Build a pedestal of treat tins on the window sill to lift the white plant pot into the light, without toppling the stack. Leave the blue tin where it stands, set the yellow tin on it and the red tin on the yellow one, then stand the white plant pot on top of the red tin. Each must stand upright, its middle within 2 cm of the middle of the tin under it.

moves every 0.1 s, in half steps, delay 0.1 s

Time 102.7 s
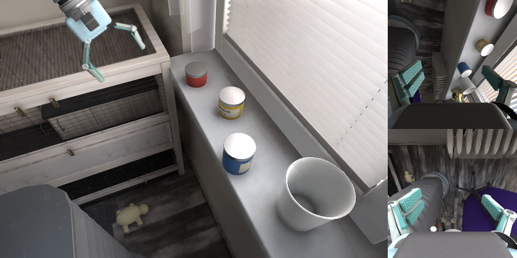C551 R509616215500600500538500407120e476516187 L452596382542590490578470555120e368550379

hold
E493500
E475499
E447497
E416495
E386493
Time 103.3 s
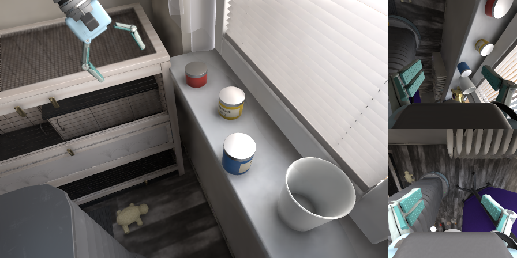C551 R509616215500600500538500407120e476516187 L452596382542590490578470555120e368550379

E361492
E343491
E332491
E328490
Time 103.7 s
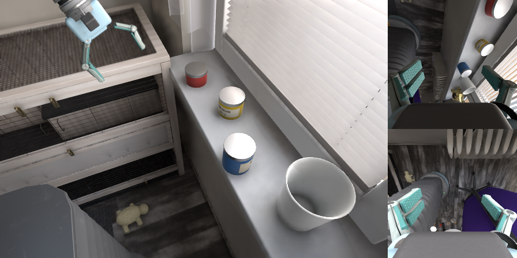C551 R509616215500600500538500407120e476516187 L452596382542590490578470555120e368550379

E333491
E346491
E367493
E393494
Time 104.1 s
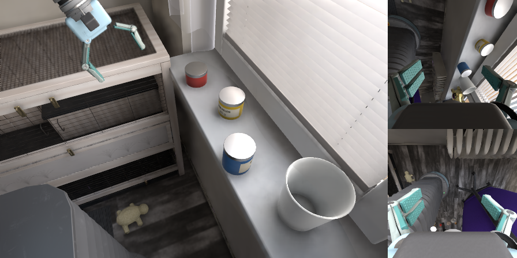C551 R509616215500600500538500407120e476516187 L452596381542590490578470555120e368550379

E424496
hold
hold
hold
